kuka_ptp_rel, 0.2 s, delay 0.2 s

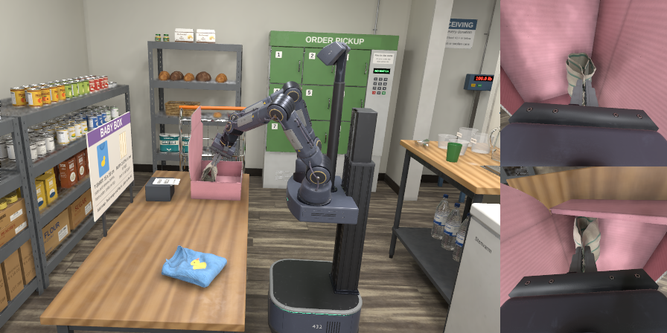R joints -59 44 -62 99 -130 -39 59, 551 -65 119, 44 26 -86, -89 -3 -46, 4. L joints -8 33 22 97 -49 37 -36, 548 24 119, 46 -23 -86, 89 3 46, 4. Torso joints 416. Base. Camera 314 1798 666, 3 -95 -30, -100 -4 4

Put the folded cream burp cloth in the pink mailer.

R: PTP_REL {A1 -0.45, A2 -0.24, A3 0.19, A4 1.77, A5 0.30, A6 0.74, A7 -0.54}
R: GRIP(1.4)
L: PTP_REL {A1 -0.33, A2 -0.32, A3 -0.49, A4 1.92, A5 -0.42, A6 -1.01, A7 1.35}
L: GRIP(3.0)
